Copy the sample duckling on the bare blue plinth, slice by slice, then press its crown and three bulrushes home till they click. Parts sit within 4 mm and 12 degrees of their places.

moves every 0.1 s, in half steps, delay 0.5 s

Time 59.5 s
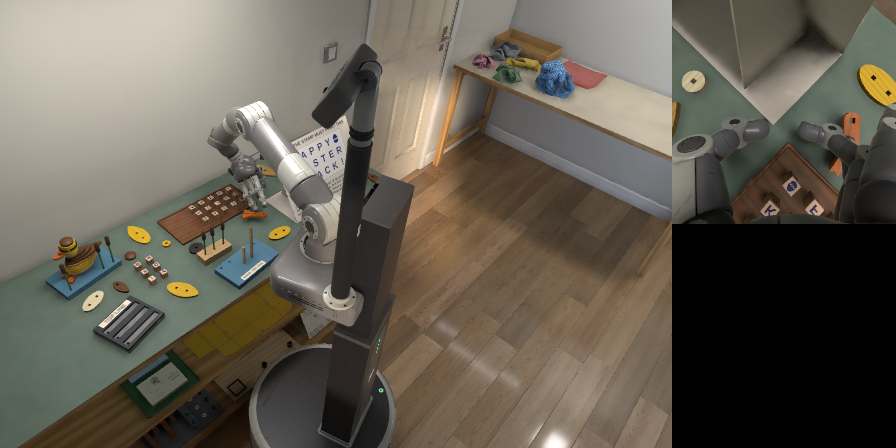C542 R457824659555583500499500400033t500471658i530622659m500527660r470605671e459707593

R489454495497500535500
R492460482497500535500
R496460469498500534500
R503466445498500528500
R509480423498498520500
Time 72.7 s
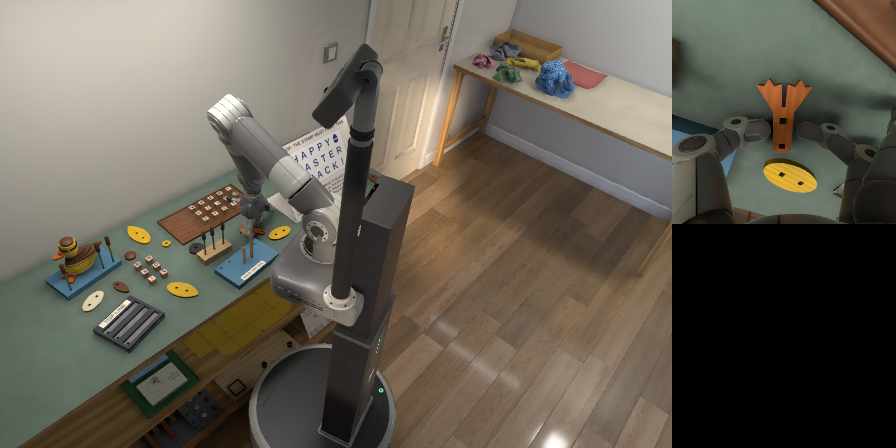C542 R453841616501600503524497597028t500473658i530625657m500524660r470624657e446687563

Rt500500499i500499501m500498499
Rt500502498i500495505m500496497r500495504
Ri500493506m500495497r500493506
Rt500503499i500493506m500495498r500493506
Ri500492506r500492506
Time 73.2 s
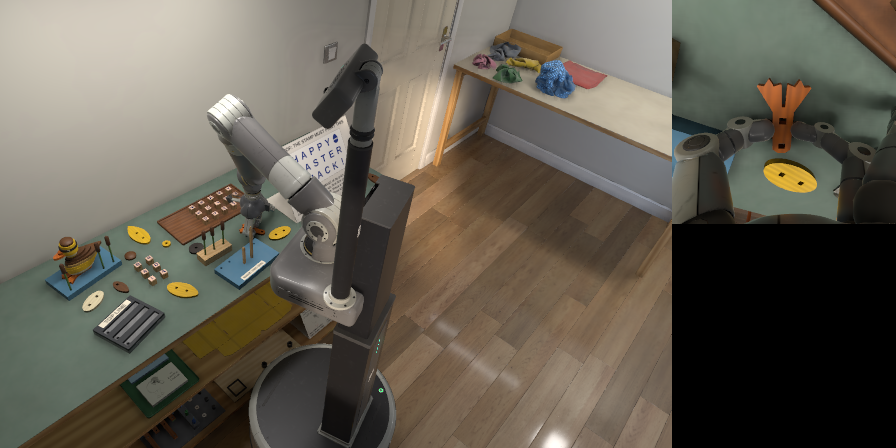C542 R453841616501600503524497597018t500477658i530625657m500518660r470624657e446687563

Ri500492506r500492506
Ri500492506r500492506
R500500500t500505498i500493505m500493497r500492505
R500494500t500506498i500497502m500491496r500495503
R499486499500502500500t500506497i500500499m500490495r500498501
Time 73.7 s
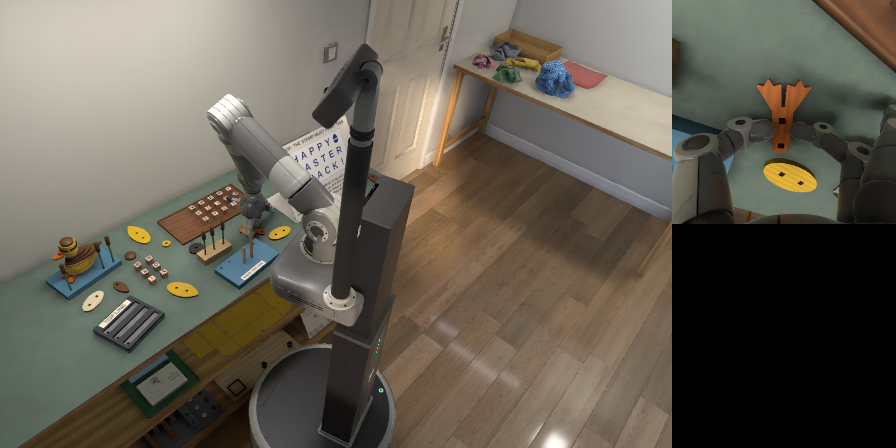C542 R453841616501600503524497597017t500477658i530619662m500517660r470619662e446687563

R497474497500504500500t500507497m500489495
R497462497500504500500t500508496i500499500m500488494
R496444496500508500500i500498501m500487494
R494430492500512500500t500509496i500497502m500486493r500499500
R488414486500514500500
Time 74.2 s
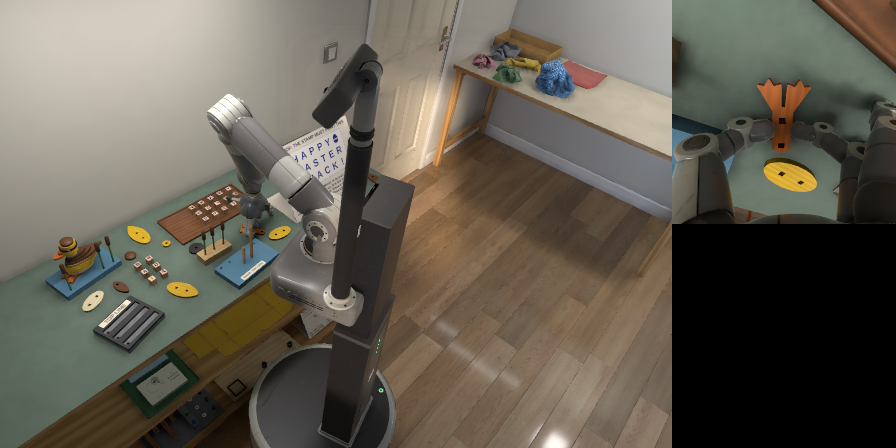C542 R453840616501600503524497597016t500477658i530609670m500517660r470607670e447687563

R487406482499520499500t500510495i500497502m500485492r500498501e511456422
R484404476499530499500e508462416
R477410472499538499500t500511494i500497502m500484491r500497502
R474428464499546499500
R473450458499554499500i500497502m500482490r500496502
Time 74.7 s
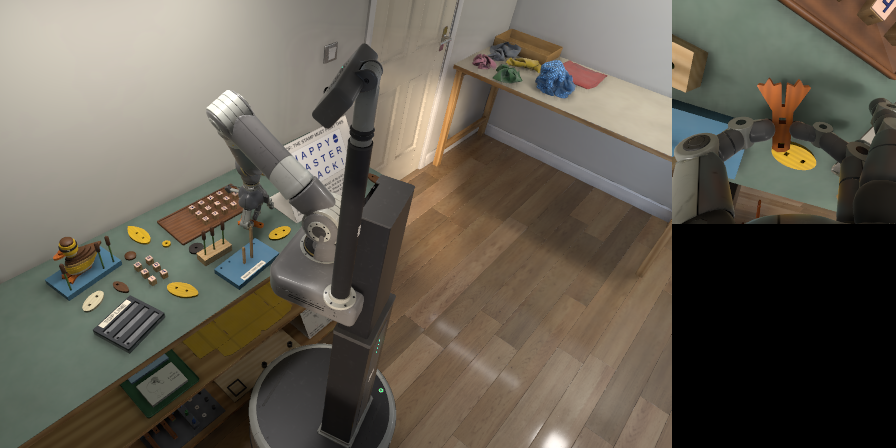C542 R452828614500600504530497595016t500477658i530607669m500517660r470607670e448679554

R475466457499558499500
R479476458499558499500t500512493i500496502m500481489r500496502
R486480459499556499500
R493480458500556500500t500513492i500497501m500480488r500497502
R502480458500556500500t500514492i500496501m500479488r500497502
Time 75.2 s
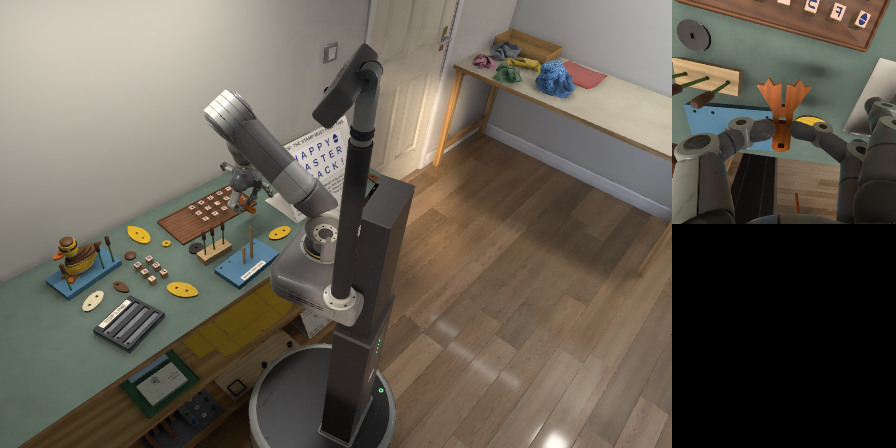C542 R447803607501600503558497581016t500477658i530604672m500517660r470604672e452668532

R506482459499556499500e494518439
R513482460499556499500i500497501r500497501
R519482460500556500500
R527484460500556500500
R532490461499554499500
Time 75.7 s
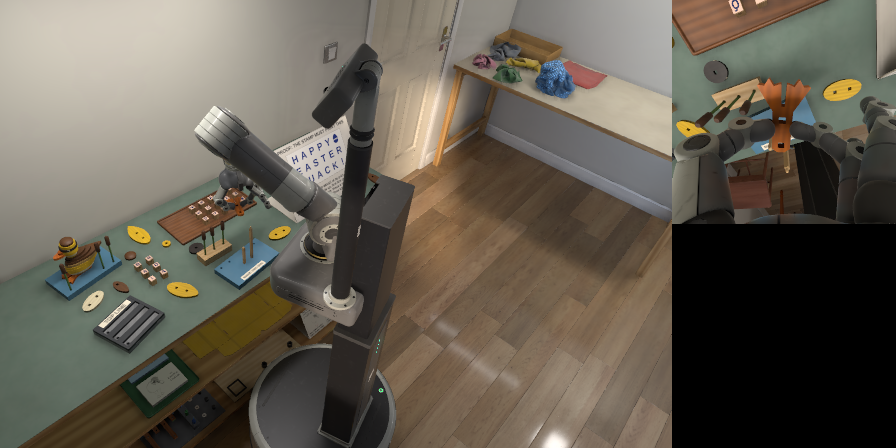C542 R442796595502600502592497538016t500477659i530599674m500517660r470599674e450669514

R530496465499550499500
R529500470499546499500
R526504472499538499500
R522508480500530500500
R515508487500520500500
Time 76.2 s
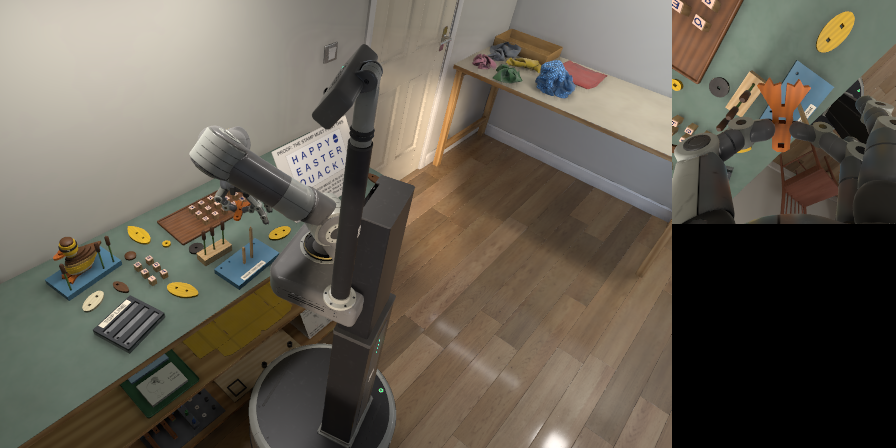C542 R447791584503600501599497485016t500477659i530595675m500517661r470595676e450673498

R510504493499512499500
R504502496499506499500
hold
hold
hold
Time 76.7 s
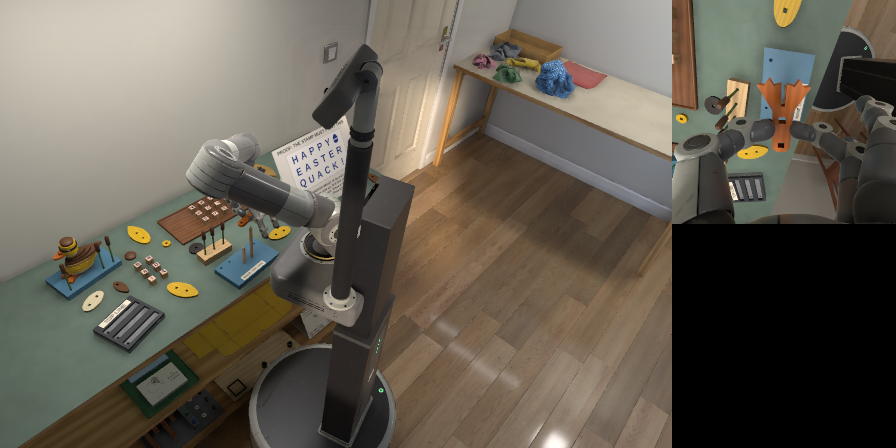C542 R454791576503600499584497447016t500477659i530595676m500517661r470595676e450678488

R500518497
R500532494
R498524496
hold
hold
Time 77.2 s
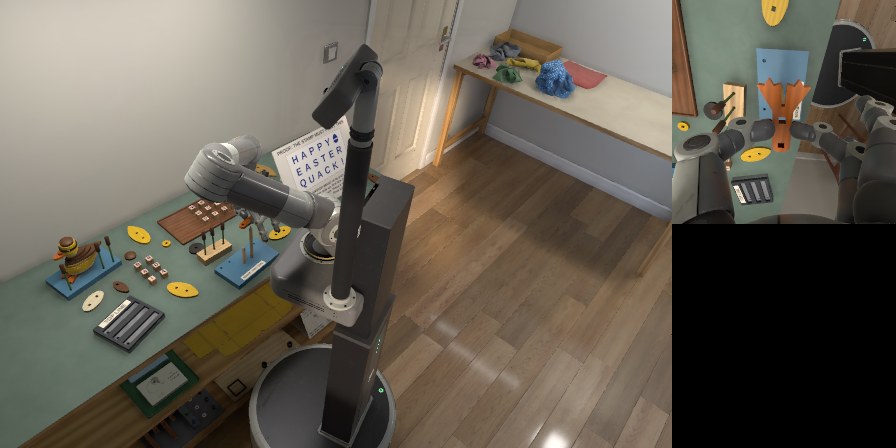C542 R455792574503600498581497442016t500477659i530595676m500517661r470595676e449680487

R501498501500500503500
R500500500
R500500500500500500500
hold
R500504500
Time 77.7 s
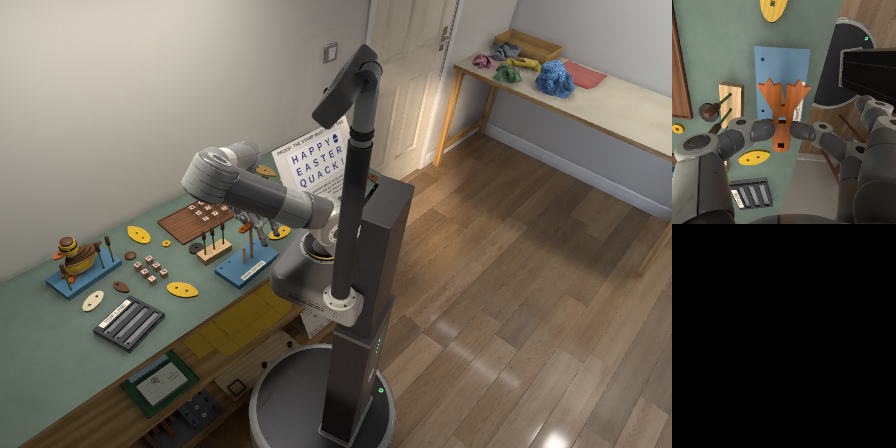C542 R455796574503600498581496442016t500477659i530595676m500517661r470595676e447682487

R500508500501500499500
R501510501
R500510500
R500510500
R500508497
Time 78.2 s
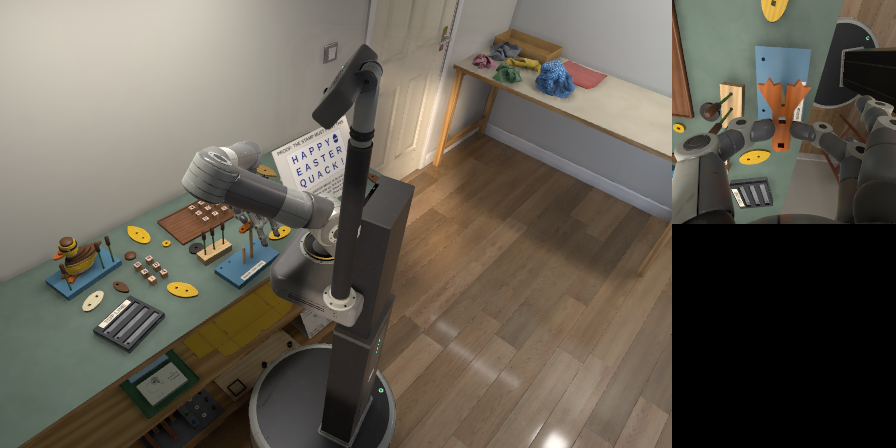C542 R455796574502600498581497442016t500477659i530595676m500517661r470595676e447682487

R500508497
R500508500
hold
hold
hold
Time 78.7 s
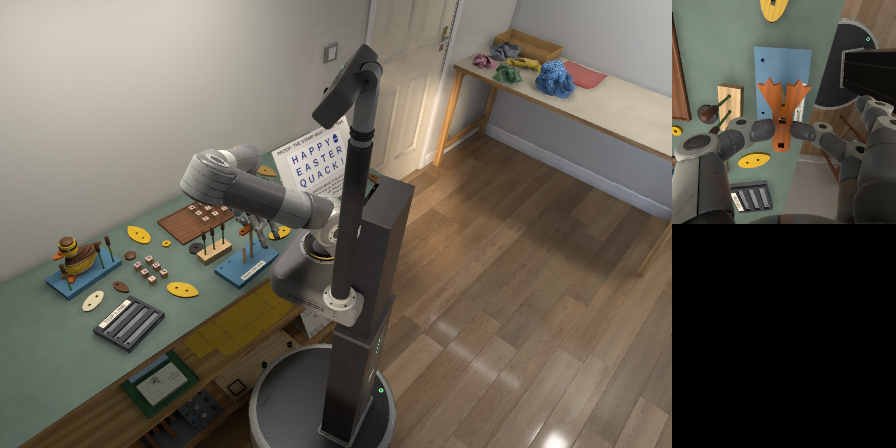C542 R455799574503600499581497442016t500477659i530595676m500517661r470595676e446683487

R501508501487498507500
R502516504476498516500
R503520506471500519500
R502522504472500521500
R502524504472500521500
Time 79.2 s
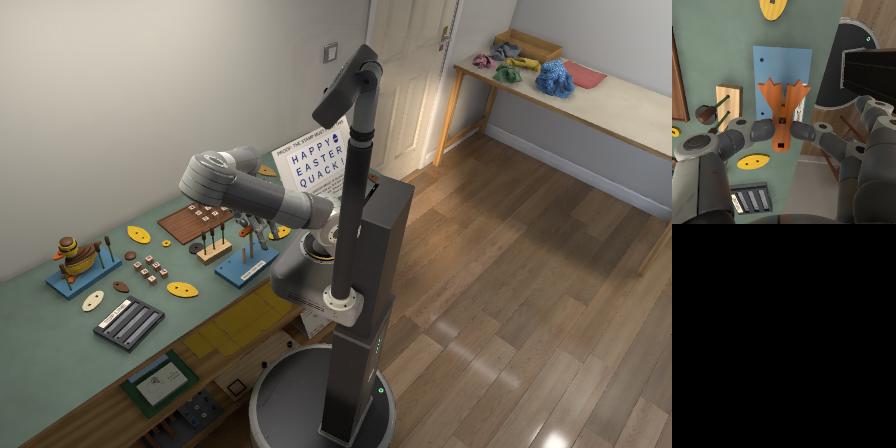C542 R455800573503600499581497442016t500478659i530595676m500517661r470595676e445684487

R502526504474500519500
R502524504474500519500
R503526503474500519500
R502528504472500521500
R502526504476500516500
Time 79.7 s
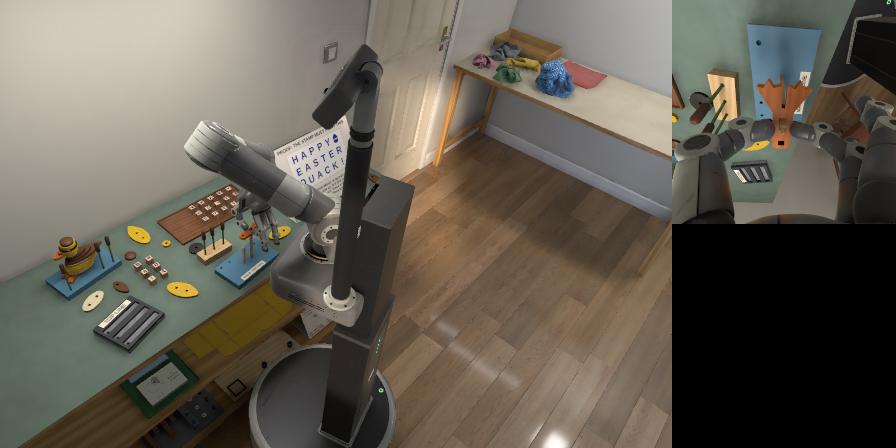C542 R455805574488597477582497443016t500478659i530595676m500517661r470595676e444677512

R501518501497500503500
R499512499517500488500
R499504499517500488500
hold
hold
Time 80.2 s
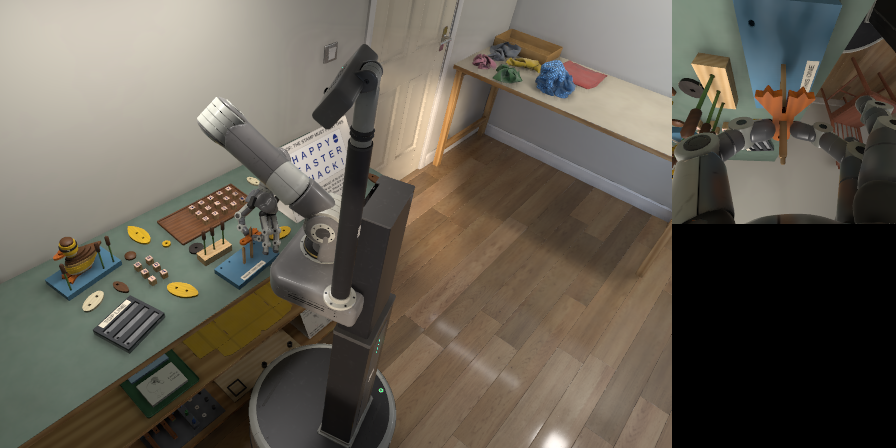C542 R455811574471584454583497444016t500478658i530595676m500517661r470595676e444679544

R500500500
hold
R500506500
R500510500499500501500
R500510500
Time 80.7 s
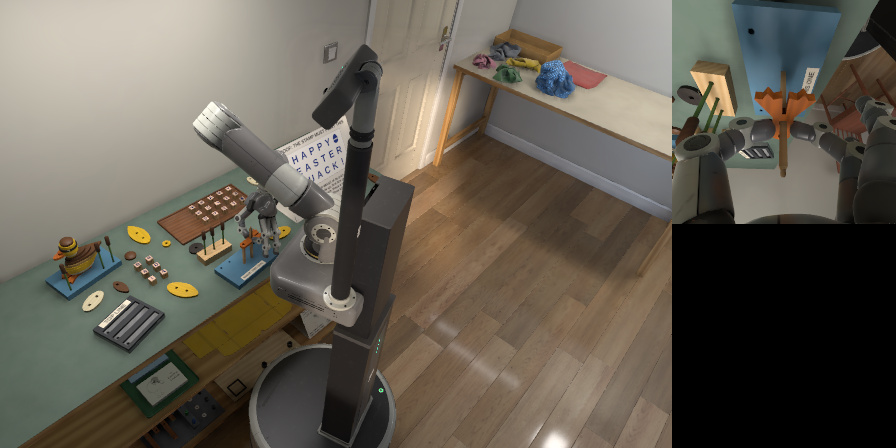C542 R455814574475588459583497444016t500478658i530595676m500517661r470595676e442681542

R501508501
R500510500
R500512500
R500508500
hold
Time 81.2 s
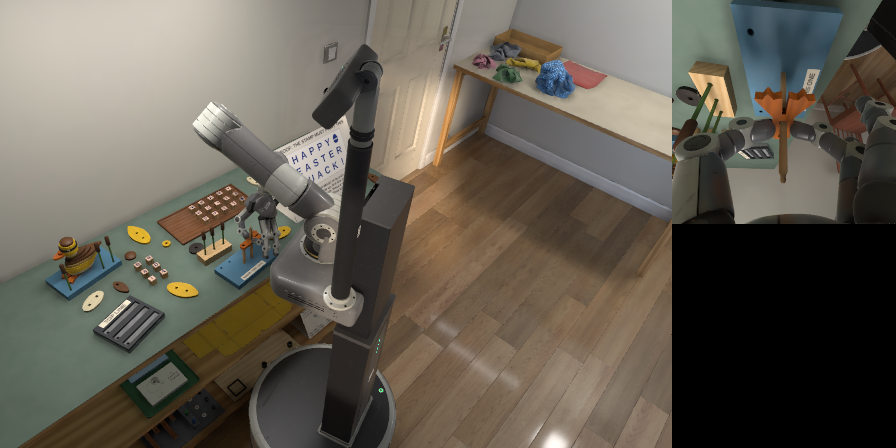C542 R455815574475588459583497444016t500478658i530595676m500517661r470595676e442682542

R500500500
hold
R500502500
R500516500
R500532500
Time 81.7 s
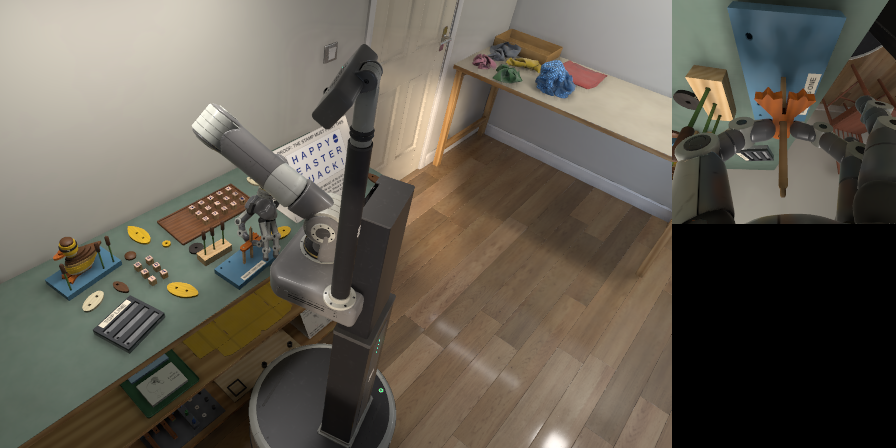C542 R455817574475588459583497444016t500478658i530595676m500517661r470595676e441684544

R500538500
R500536500
R500536500
R500538500
R500538500
R501534501
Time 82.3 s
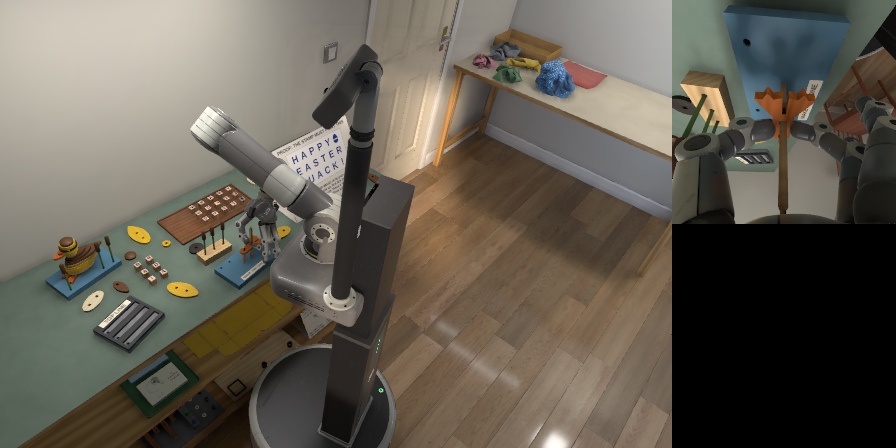C542 R455822574475588459583497444016t500478658i530595676m500517661r470595676e439687546

R500524500
R500514500
hold
hold
Rt500510494m500483490r500499500
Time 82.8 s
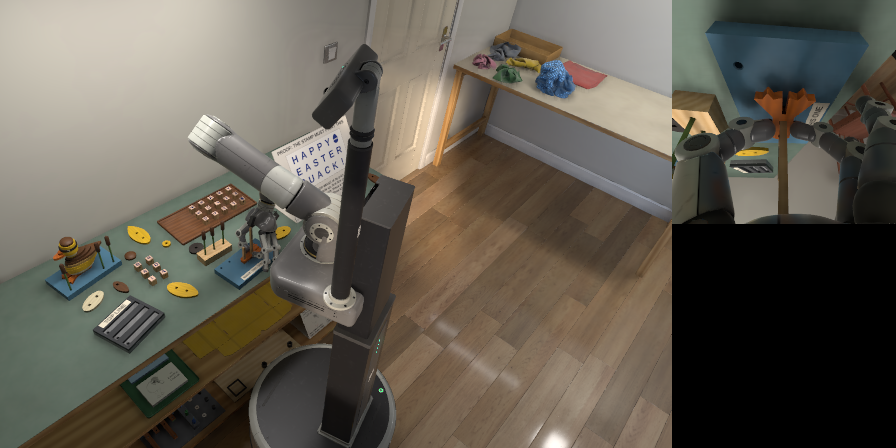C542 R455832574475587459583497444016t500478658i530595676m500517661r470595676e436696550

Rt500504498m500494497r500499500
Rt500499500m500501500r500501500
Rt500498500m500502500r500501500
Rt500496500m500504500
Rt500495500m500505500
Rt500495500i500513493m500506500r500514493
Rt500498500i500520489r500520489
Rr500519488
Rt500501500i500516489r500513490
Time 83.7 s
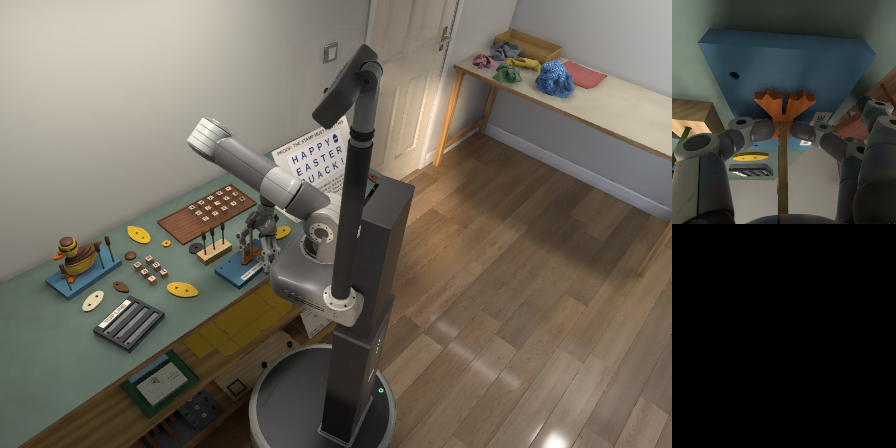C542 R455835574475588459583497444017t500477658i530595676m500517661r470596676e435699551

Ri500511491m500500499r500510491
Ri500509493r500508493
hold
Rr500503498
hold
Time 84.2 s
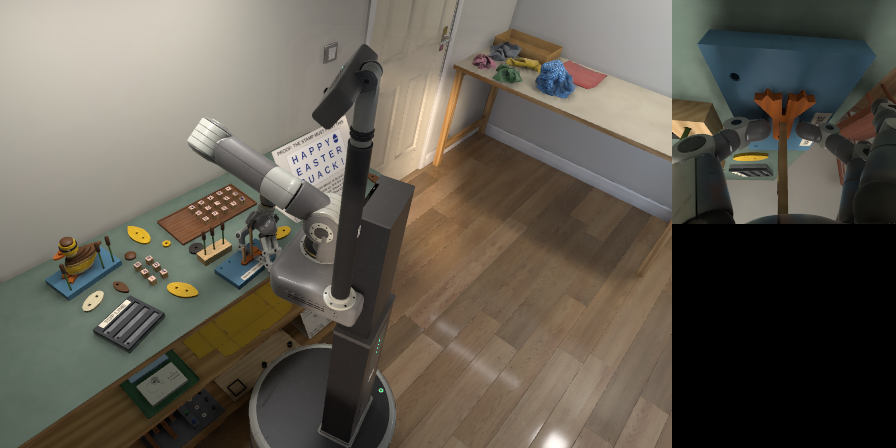C542 R455835574475588459583497444028t500473658i530612667m500524661r470613666e434699552

R500496500t500496500m500504500
R500478500
R500454500
R500432500e519444468
R500416500
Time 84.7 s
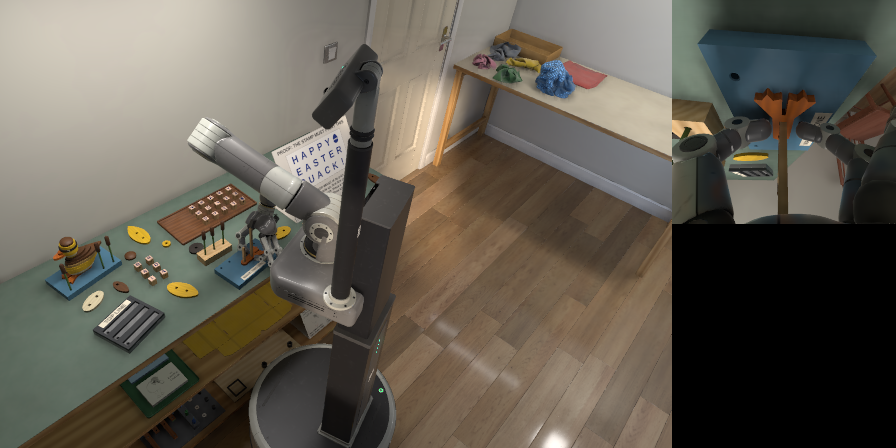C542 R455835574475588459583497444027t500473658i530625657m500524660r470625657e435699551

R500404500
R500398503499498499500
R502398516500494497500
R502406535504486496500
R503424561508478494500
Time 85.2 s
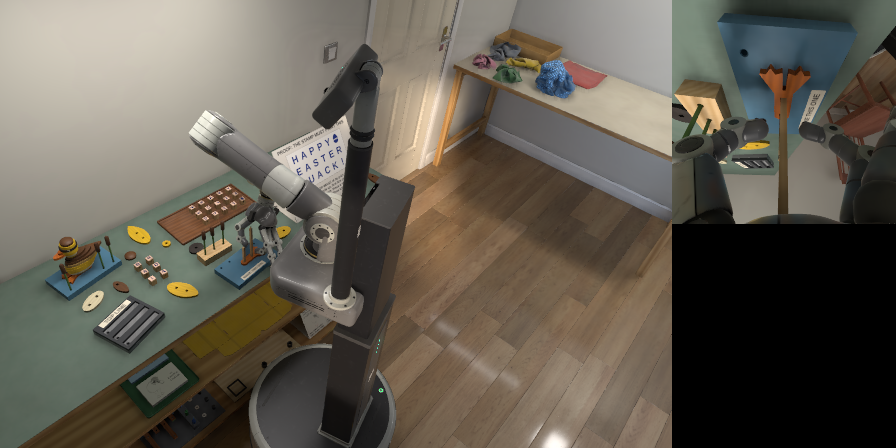C542 R455823574475588459582498443035t500470658i530624657m500528660r470625657e437691547

R506444580513470493500
R508456590515466493500
R507460592515466493500
R505462590517468494500
R501464589518468495500
